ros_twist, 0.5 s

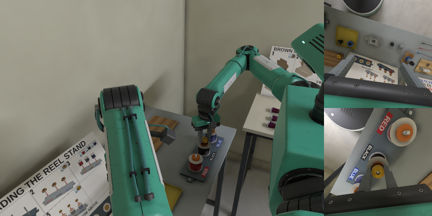R 404 -225 900, 1 0 -100, 78 62 1, 28. L 464 285 1169, 0 0 -100, 0 100 0, 110. Base. Camera 228 643 1644, 33 -77 -55, -93 -37 -3

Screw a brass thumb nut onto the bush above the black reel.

right_twist: {linear: {x: 0.003, y: 0.001, z: -0.001}, angular: {x: -0.01, y: 0.00, z: -2.16}}
right_gripper: {position: 0.016}
left_twist: {linear: {x: 0.000, y: 0.000, z: 0.000}, angular: {x: 0.00, y: 0.00, z: 0.00}}
left_gripper: {position: 0.110}
cmd_vel: {linear: {x: 0.000, y: 0.000}, angular: {z: 0.000}}
